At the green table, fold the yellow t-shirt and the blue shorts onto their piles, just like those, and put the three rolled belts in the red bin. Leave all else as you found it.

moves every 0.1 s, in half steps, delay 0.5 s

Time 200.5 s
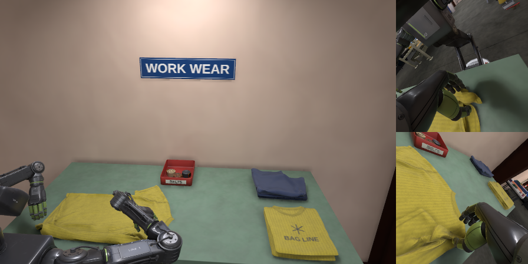C521 R438727524500600500580500560044t515517625i521577625m504576625r488577622l472579609e472692456 L301728547500600500461500592044t515483625i521423625m504424625r488423621l473421609e266676504

R495488525500480500500 L498492507500468500500
R495492525500480500500 L498494507500470500500
R495494525503482500500e498492504 L498496507500470500500
R495492525503482500500 L501496507502470499500
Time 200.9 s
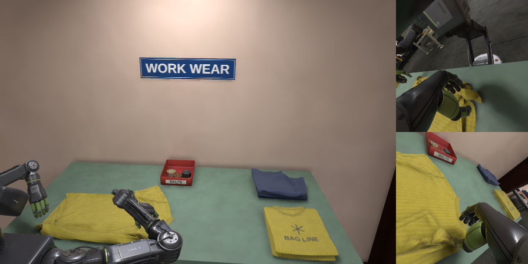C521 R438725528500600500571500571044t515517625i521577625m504576625r488577622l472579609e472692456 L301727549500600500441500581044t515483625i521423625m504424625r488423621l473421609e262675502

R496492527500480500500 L501496507502468499500
R494494528500480500500 L498496507500468500500
R493494526502482499500 L498496507500470500500
R493496526502482499500 L499496506502470499500
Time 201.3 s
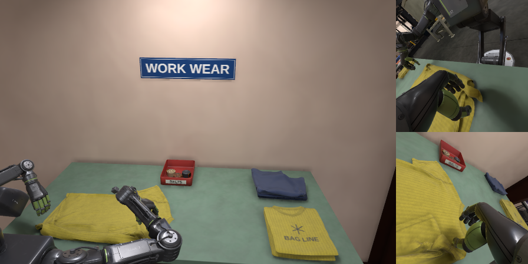C521 R437724534500600500560500580044t515517625i521577625m504576625r488577622l472579609e472691457 L301726551500600500424500565044t515483625i521423625m504424625r488423621l473421609e258675500

R493496526500482500500 L498496504502470499500
R493496524501480502500 L498496504500470500500
R492496522503480500500 L498498504500468500500
R494496521502482499500 L500498503500468500500
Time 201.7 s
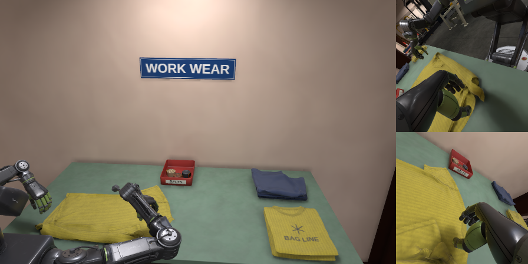C521 R436723540500600500548500588044t515517625i521577625m504576625r488577622l472579609e471691459 L301725553500600500411500546044t515483625i521423625m504424625r488423621l473421609e254675498

R494496521500482500500 L498498501502470499500
R494496521500482500500 L498498501502470499500
R492498519502480499500 L498498501500468500500
R491498518502480499500 L498498501500468500500
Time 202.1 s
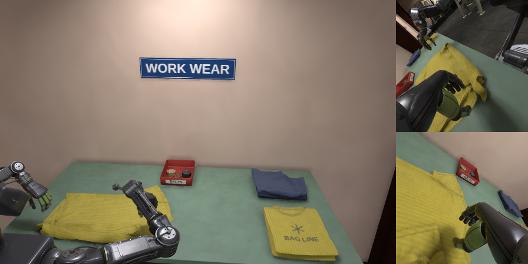C521 R435722545500600500536500593044t515517625i521577625m504576625r488577622l472579609e470691461 L301725554500600500404500527044t515483625i521423625m504424625r488423621l473421609e250675496

R493498516500482500500 L497500500500470500500
R491496518501482502500 L497500500500470500500
R492498519501482502500 L496500501500470500500
R491500518500482500500 L498500501502470499500e483490483
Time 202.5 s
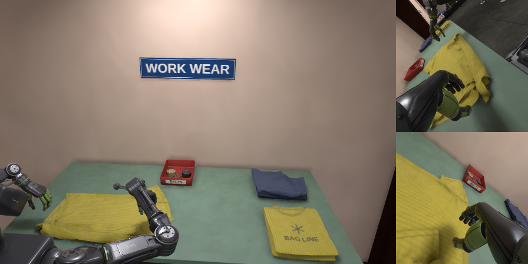C521 R433722551500600500521500598044t515517625i521577625m504576625r488577622l472579609e468691463 L301725555500600500400500501044t515483625i521423625m504424625r488423621l473421609e243675491

R491498518502480499500 L498500501502468499500
R491498518502480499500 L497500500500468500500
R491498518500482500500 L497502500500468500500
R491500518500482500500 L498502501500470500500
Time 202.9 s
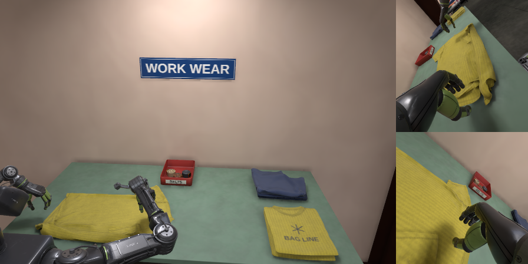C521 R432722555500600500507500600044t515517625i521577625m504576625r488577622l472579609e466692465 L300725556500600500402500478044t515483625i521423625m504424625r488423621l473421609e239675488

R490500516500482500500 L497502503500470500500
R490500516500482500500 L497502503500468500500
R490500516500480500500 L497500500500468500500e495480491
R488502517502480499500 L499502498500470500500
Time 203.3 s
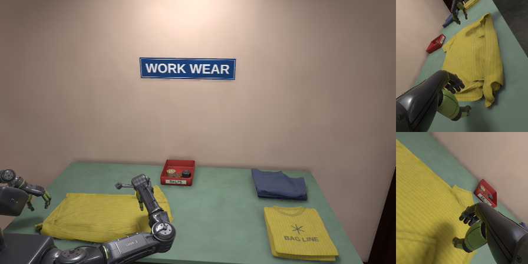C521 R430723559500600500493500600044t515517625i521577625m504576625r488577622l472579609e464692469 L300726556500600500410500456044t515483625i521423625m504424625r488423621l473421609e236673484

R488502517503482500500 L497502500501470502500
R488502517501482502500 L497504500501468502500
R490502516500482500500 L497502503500468500500
R487502516500482500500 L497504500500468500500
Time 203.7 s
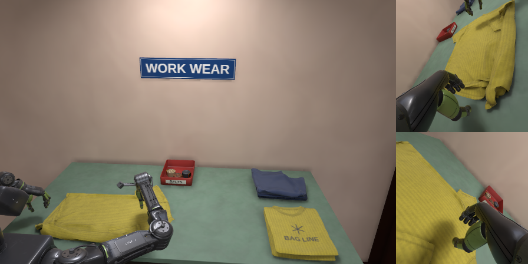C521 R428723563500600500479500598044t515517625i521577625m504576625r488577622l472579609e461692472 L299727557500600500423500436044t515483625i521423625m504424625r488423621l473421609e235670482

R487502516500482500500 L497504500500468500500
R489502515502482499500 L497504500500468500500
R489502515502482499500 L498504501500470500500
R489502515500482500500 L499504498501472502500
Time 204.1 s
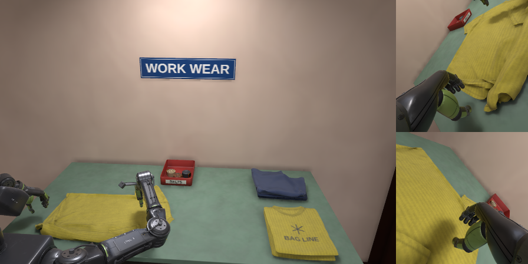C521 R425724567499600500465500594044t515517625i521577625m504576625r488577622l472579609e457692476 L299727557500600500439500421044t515483625i521423625m504424625r488423621l473421609e234667481

R487502513500484500500 L499504498501474502500
R490504510500486500500 L497504500500476500500
R492504509500488500500 L499504498500480500500
R491502508500490500500 L499502498500482500500
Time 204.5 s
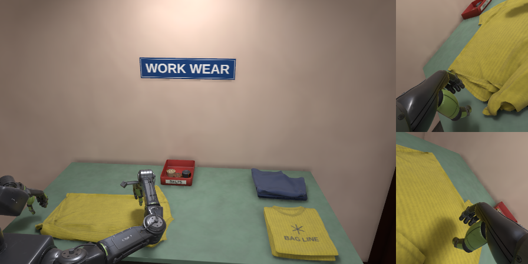C521 R423725571500600500453500588044t515517625i521577625m504576625r488577622l472579609e453692480 L298729558500600499459500409044t515483625i521423625m504424625r488423621l473421609e235666482

R492500506502490499500 L499502498500484500500e509494508
R494500505502492499500 L499502498500486500500
R495500504500492500500 L499500498500488500500
R497500503500494500500 L500500497500490500500
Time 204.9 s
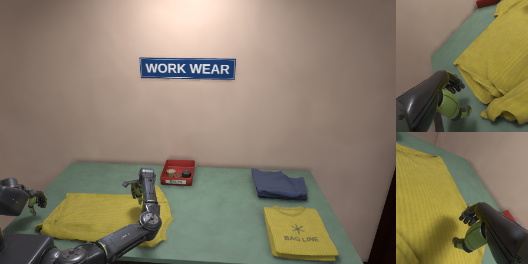C521 R420726574500600500442500582044t515517625i521577625m504576625r488577622l472579609e448692484 L298730558500600500477500403044t515483625i521423625m504424625r488423621l473421609e236666483

R497500503500496500500 L500500497500492500500
hold
hold
hold
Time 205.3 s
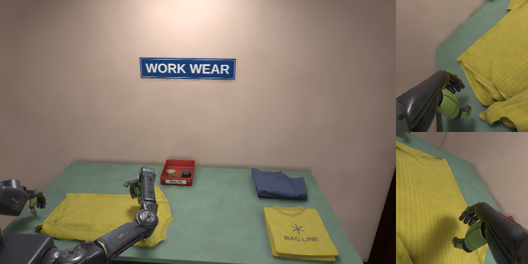C521 R419727576500600500437500578044t515517625i521577625m504576625r488577622l472579609e445691486 L297731558500600499488499401044t515483625i521423625m504424625r488423621l473421609e237665484

hold
hold
L502498499
hold
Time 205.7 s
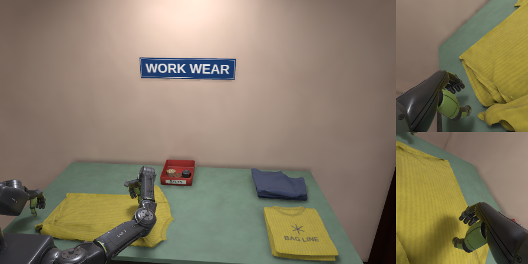C521 R418728577500600500435500576044t515517625i521577625m504576625r488577622l472579609e444691487 L297731558500600499493499400044t515483625i521423625m504424625r488423621l473421609e238665484

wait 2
B502500500
B509498500
L502498499 B520497500
B531495500
B539493499
B546492499
B550492500
